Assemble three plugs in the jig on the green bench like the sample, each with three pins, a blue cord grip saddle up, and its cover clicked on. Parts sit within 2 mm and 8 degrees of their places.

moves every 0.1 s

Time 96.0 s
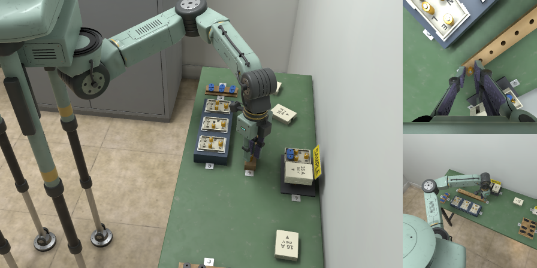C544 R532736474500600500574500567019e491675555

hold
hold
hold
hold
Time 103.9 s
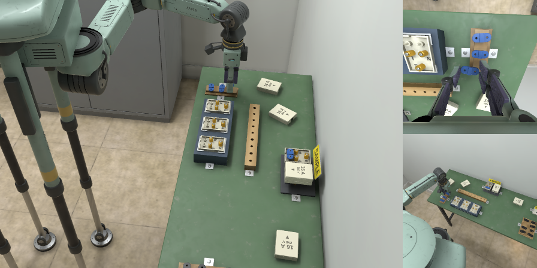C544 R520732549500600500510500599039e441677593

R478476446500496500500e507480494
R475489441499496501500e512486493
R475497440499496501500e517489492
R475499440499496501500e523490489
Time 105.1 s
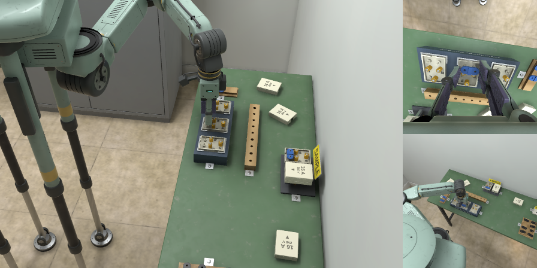C544 R503729508500600500500500600039e455667585

R500500500
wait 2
R500502499
R499504499
R499505499
R500504500
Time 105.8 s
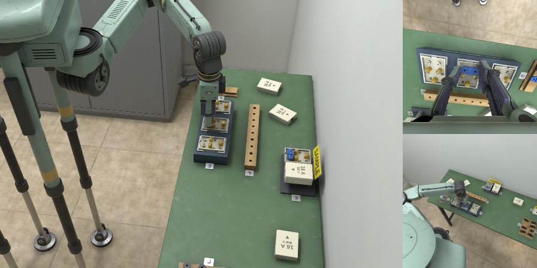C544 R502730508500600500500500600039e456667585

R500504500
R500505500
R500505500
R500503500
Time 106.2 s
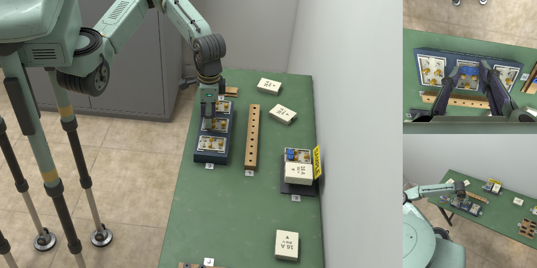C544 R502732508500600500500500600039e456668585

hold
R500501500
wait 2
R500500500500500500510
R500500500500500500505
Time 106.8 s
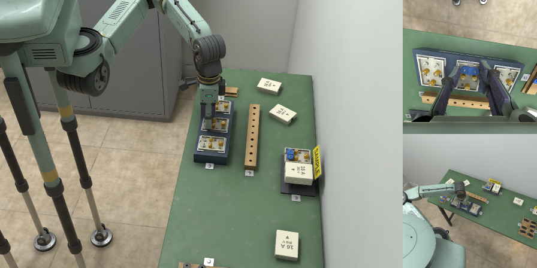C544 R502733508500600500500500600040e456669585

hold
hold
R501499500
R501493500
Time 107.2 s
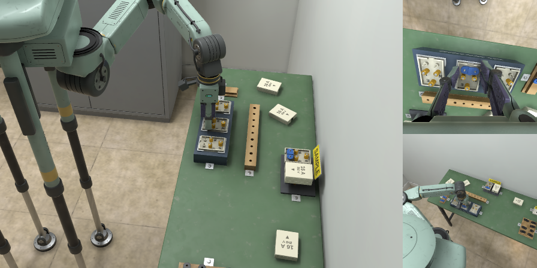C544 R502733508500600500500500600045e456669585

R500487502500500500503
R500484514
R501486528500499500500e475496510
R503492544500497500500e465502514
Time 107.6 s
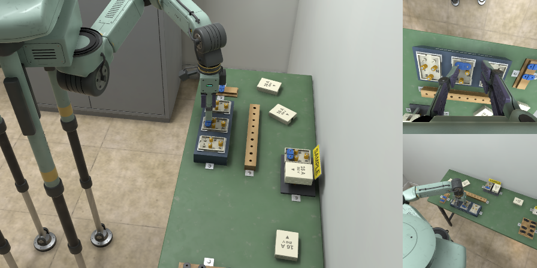C544 R503727514500600500499500600048e450667588

R504497555500497500500e460509516
R504500562500497500500e458512515
R504501560501497500500e464510511
R503506559501497500500e468511508
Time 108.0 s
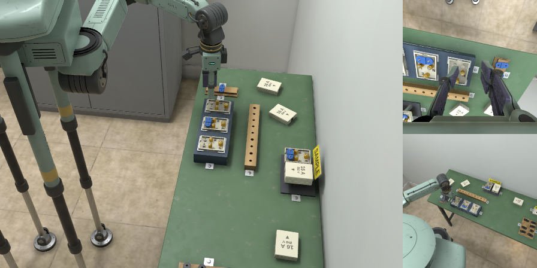C544 R505726539500600499495501600048e433671594

R503511556e473512506
R503518544501498500500e481514505
R502522529e490512503
R501518515
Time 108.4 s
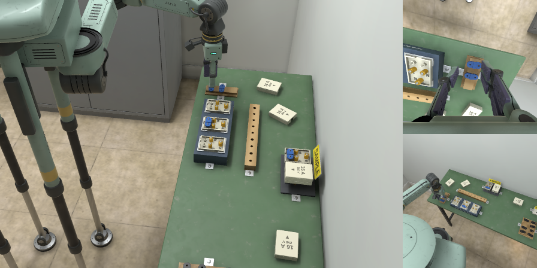C544 R506733558500600500492500600048e424677596

R501510505
R501505501
R500503500
hold
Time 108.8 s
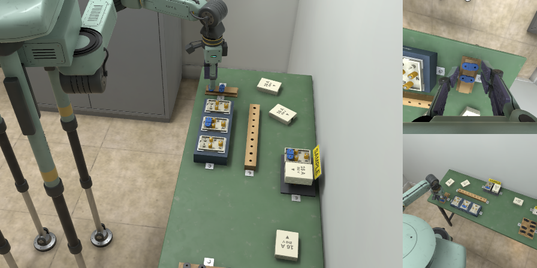C544 R506736560500600500492500600048e424679597

hold
hold
R500505500
R500511500
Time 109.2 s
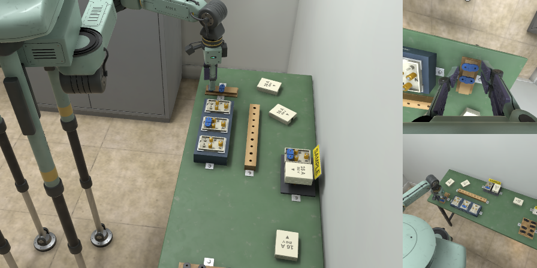C544 R506738560500600500492500600048e424679597

R500512500
R500509500
R500505500
hold
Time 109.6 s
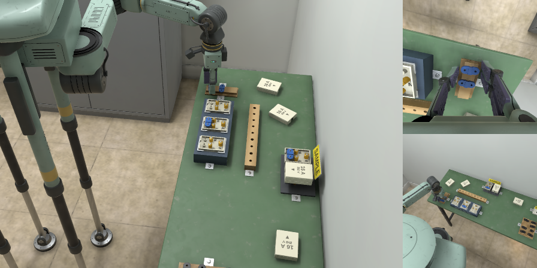C544 R506741560500600500492500600048e424682597

hold
R500499500500500500488
hold
hold
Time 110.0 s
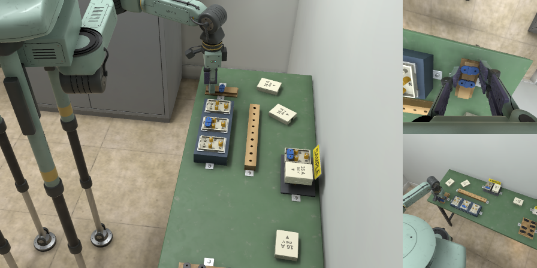C544 R506741560500600500492500600040e424682597

hold
hold
hold
R500495498
R500488494
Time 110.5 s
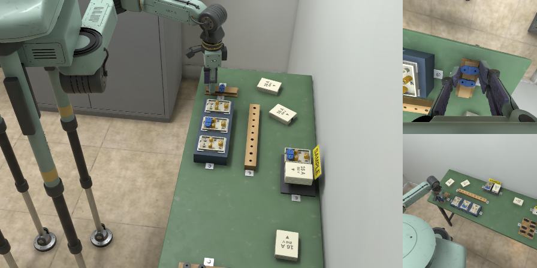C544 R506739559500600500492500600039e424681597

R500476479500502500500e509484497
R499468463500503501500e517478495
R499473452500504501500e526481493
R500485448499504500500e528487493
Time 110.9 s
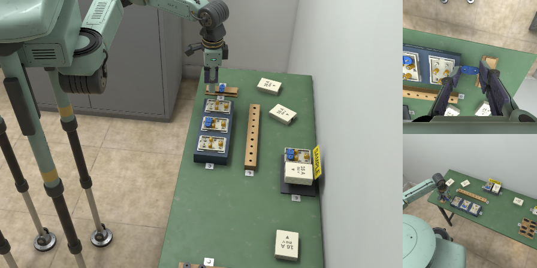C544 R506728542500600501497499600039e431674595

R500493454499503500500
R500498464499503500500
R500502477
R500505489
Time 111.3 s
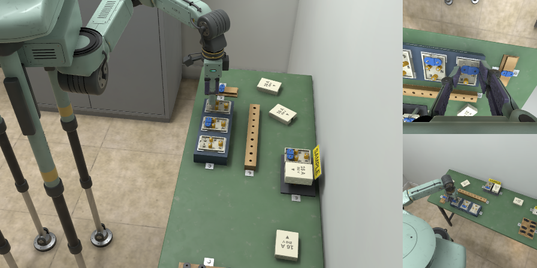C544 R506728529500600500500500600039e441671592

R500505496
R500503500
hold
hold
R500500500
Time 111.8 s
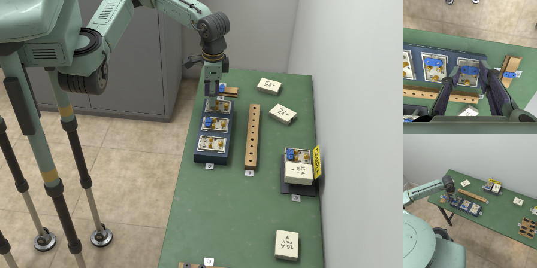C544 R506729528500600500500500600039e441672592

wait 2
R500502500500501500500
R500504499500502500500
R500504499
R500504500
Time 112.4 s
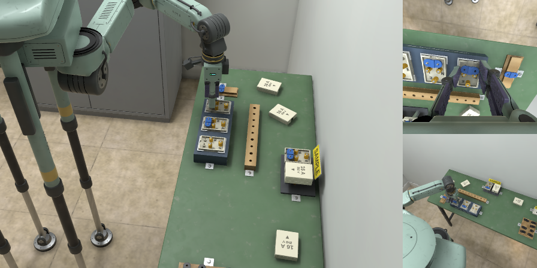C544 R506730528500600500502500600039e442673592

R500505500
R500506500
R500505500
R500503500
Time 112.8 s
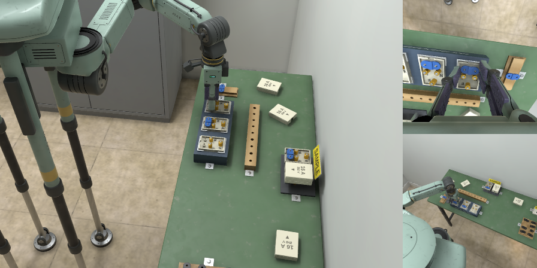C544 R506732528500600500502500600039e442674592

hold
hold
hold
R500500500500500500510
R500500500500500500505
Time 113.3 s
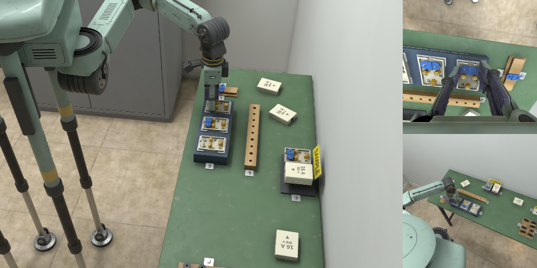C544 R506733528500600500502500600040e442674592

hold
hold
R500496500
R500489500
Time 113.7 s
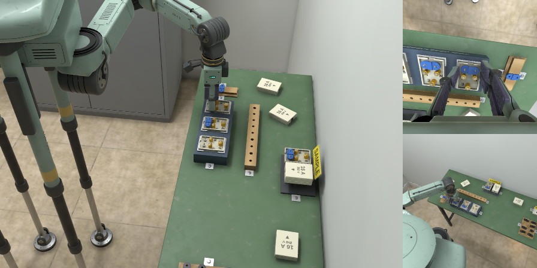C544 R505732528500600500502500600045e442674592

R503487509500499500504e495491499
R507491525
R512496541500499500500
R517500553500498500500
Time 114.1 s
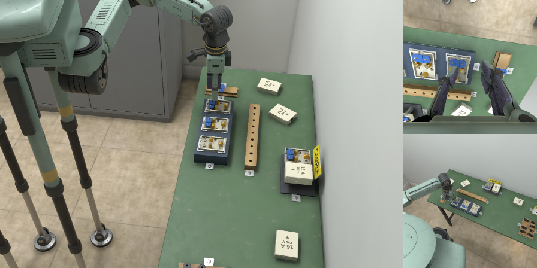C544 R509728538500600500500500600049e437673593

R516507553500498500500e487508504
R513517544501498500500e492509503
R509520529e495511503
R505517515501499500500e498509502
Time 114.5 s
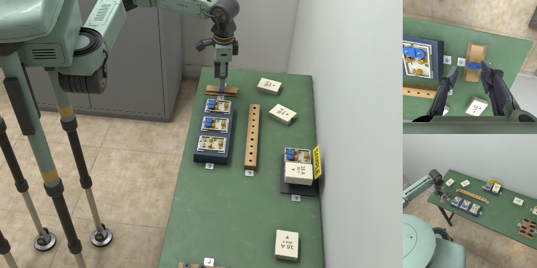C544 R515734557500600499498501600049e433678595

R502509505e499503501
R500504500
R500502499
hold
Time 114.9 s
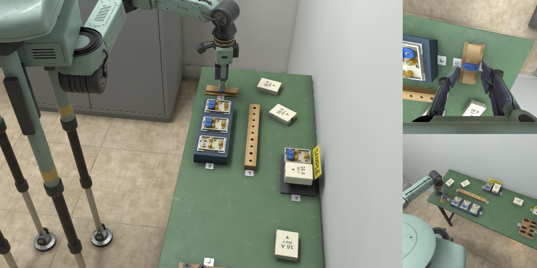C544 R515736558500600500497500600049e433679595

hold
R500500500
hold
R500503501500501500500
R500508501500503500500
R500511501500504500500
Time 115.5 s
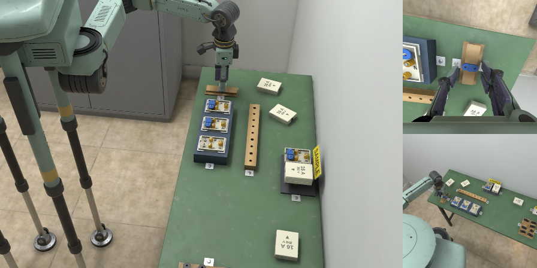C544 R515738558500600500499500600049e433680596

R499511500
R499507500
R500503500
hold
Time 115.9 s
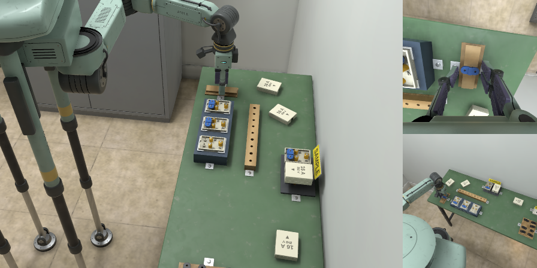C544 R515741559500600500501500600049e433682596

hold
R500500500500500500488
hold
hold
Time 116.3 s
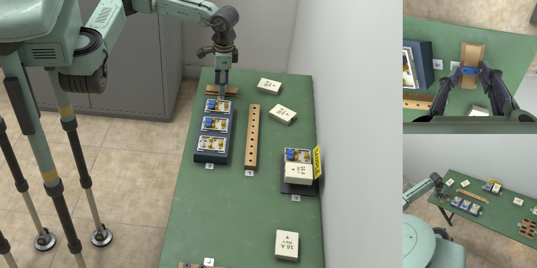C544 R515741558500600500501500600043e433682596

hold
hold
hold
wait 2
R500493498
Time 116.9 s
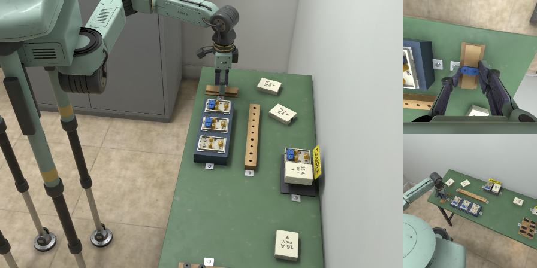C544 R515741558500600500501500600040e433682596

R499486493
R495476477e505485497
R492470461e510480495
R490476449e516483494
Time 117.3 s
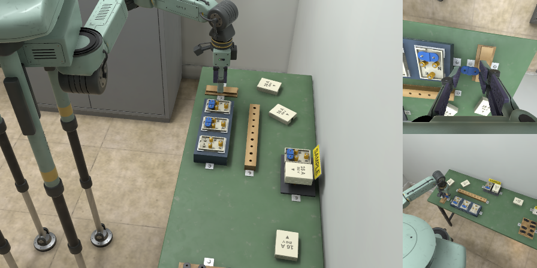C544 R512730546500600501501499600040e435676594

R488488442e521487493
R488497441e526489491
R488500441499499500500e531492488
R488500440e535491485
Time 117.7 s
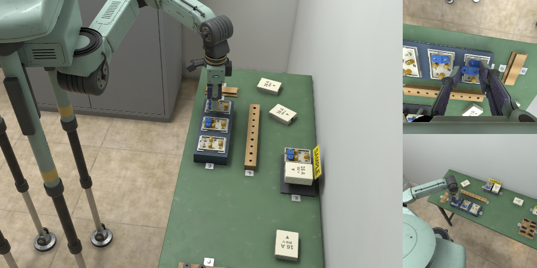C544 R507729521500600501500499600040e446671590

R488500440e538490481
R488500441e540489477
R489501444e540490474
R491500452e535491474
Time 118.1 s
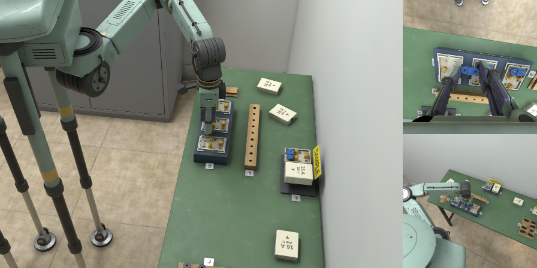C544 R502729496500600501501499600040e464665580

R492500462e527494478
R495500476e517497486
R498501488e508499493
hold
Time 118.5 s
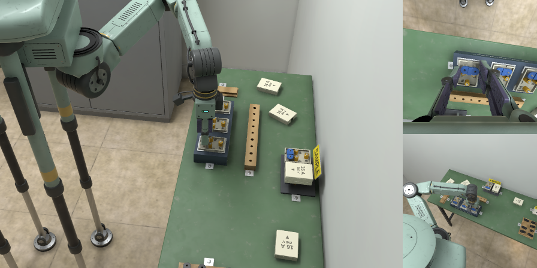C544 R500729487500600500501500600040e472663573

R500502499
hold
hold
hold
R500501500500499500500
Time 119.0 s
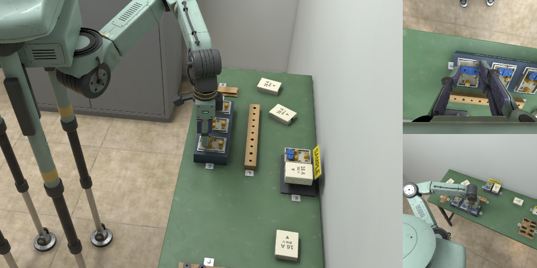C544 R500729487500600500500500600040e472664573

R500503500
R500505500500499500500
R500505500
R500505500
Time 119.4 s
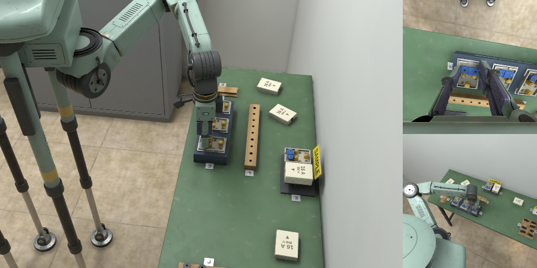C544 R500731487500600500499500600040e472664573

R500505500
R500504500
R500503500
hold
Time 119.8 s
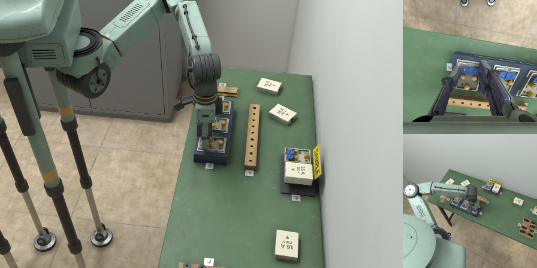C544 R500733487500600500499500600040e473665573

hold
hold
R500500500500500500510
R500500500500500500505
hold
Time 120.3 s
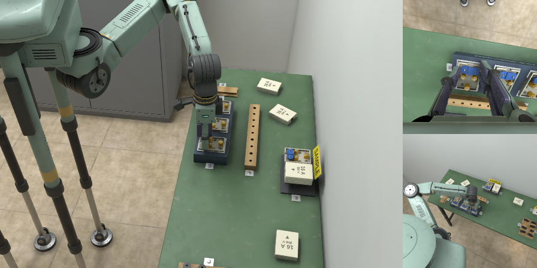C544 R500733487500600500499500600044e473665573

hold
R500497500
R500490500
R503487502500501500519
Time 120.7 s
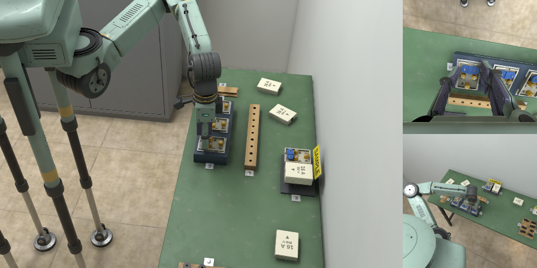C544 R500731487500600500499500600045e472664573

R508489505500503500500
R520493513500507500500
R535498523500512500500e496508507
R546500530500515500500e498511506
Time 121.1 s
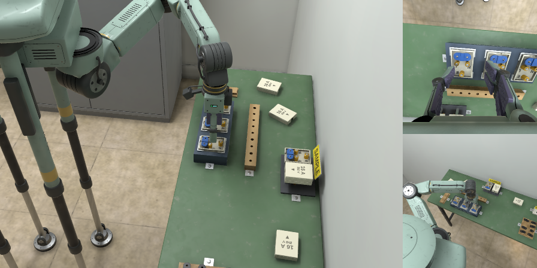C544 R509728492500600500510500600064e471666575

R550500532500516500500e501513504
R552500534500517500500e504513501
R551501534501517500500e507512498
R552500533501518499500e510511495
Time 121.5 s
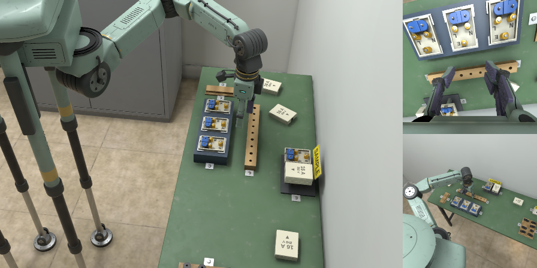C544 R531728507499600500534501594064e473672575

R552500532500518499500e512508492
R552502533500517499500e513506490
R550505532501516498500
R542511527501514498500
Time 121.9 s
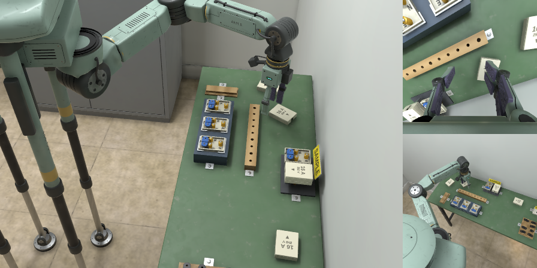C544 R553729521499600499557501582064e479676571

R530519519501510499500
R519519511501506499500
R509513505501503499500
R503507501
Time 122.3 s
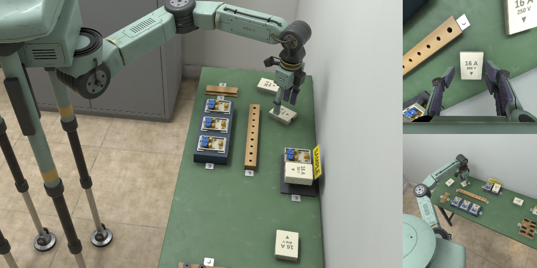C544 R562736526499600500565501576064e482681568

R501504500
hold
R500501500
hold
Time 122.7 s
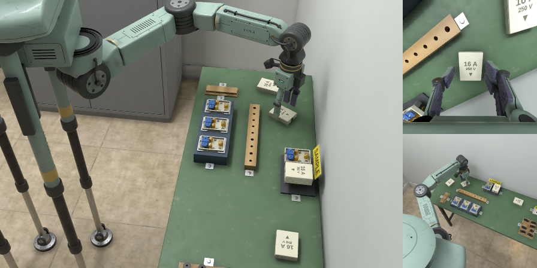C544 R562737526500600500565500576064e482681568

hold
hold
R500507501e499500501
R501514501
R501515501
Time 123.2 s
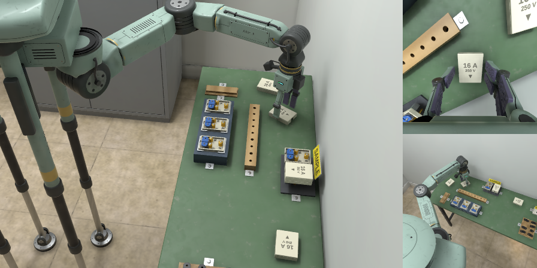C544 R562740527500600500565500576064e482682569

R500511501
R500506500
R500502500
hold
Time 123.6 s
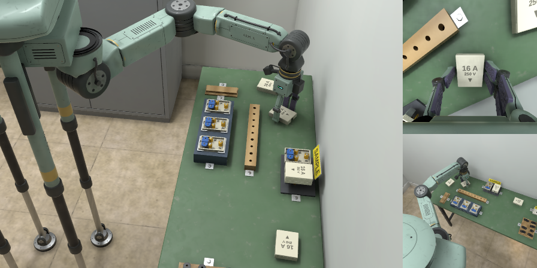C544 R562743527500600500565500576064e482684569

R500500500500500500480
hold
hold
hold
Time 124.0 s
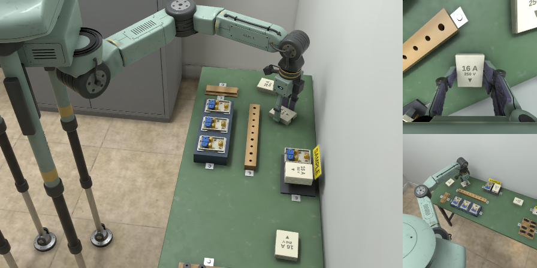C544 R562743527500600500565500576054e482684569

hold
hold
hold
hold
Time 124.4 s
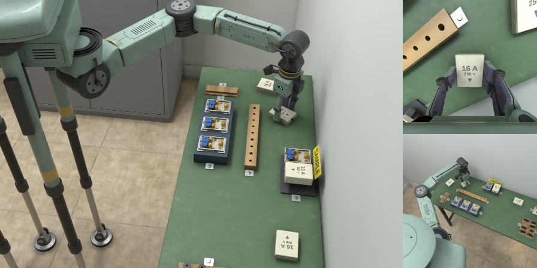C544 R562743527500600500565500576053e482684569

R498492499500502500500
R495483497500506500500
R487470491500516500500e493484504
R479464485500527500500e493481504
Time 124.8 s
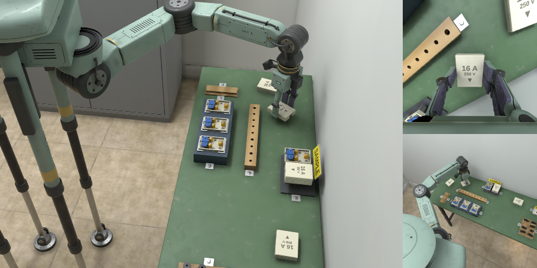C544 R560736525500600500574500568053e481680570

R473470480500535500500e491487506
R471484479499538501500e491494507
R471495479500538501500e493501507
R470499478500538501500e494502506
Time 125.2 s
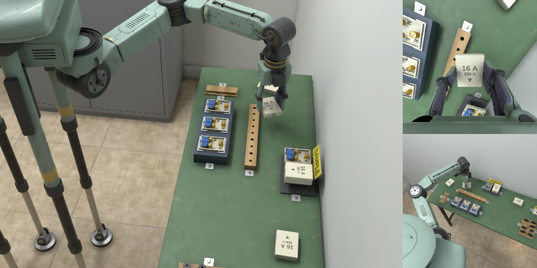C544 R547727516501600500598499519053e477677573

R469501478500539501500e495503505
R471500478500539501500e497506504
R471500479499538501500e498506503
R471500479500538501500e499505502
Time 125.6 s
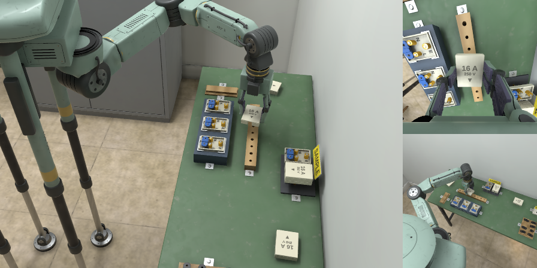C544 R534727507500600500592500461053e475678575

R470500478500538501500e500504501
R470501477500538501500e502507500
R471500479500538500500e502507500
R470500479500539500500e504505497
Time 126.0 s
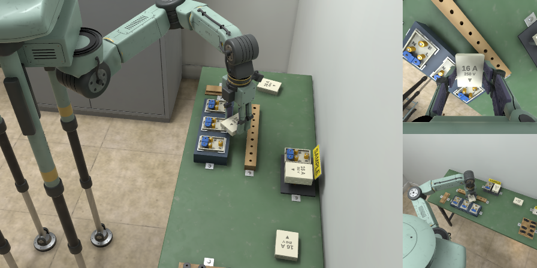C544 R521727497501600500555500417053e476681575

R471500479500538501500e505505497
R472500479500537501500e505497495
R475500481500533501500e503486495
R479500484499528501500e503490495
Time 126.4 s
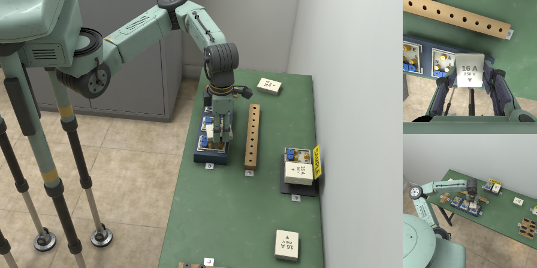C544 R509727489500600501504501400053e478679573

R486500490499518501500
R493501495500509500500
R498501498500503500500
R499501500
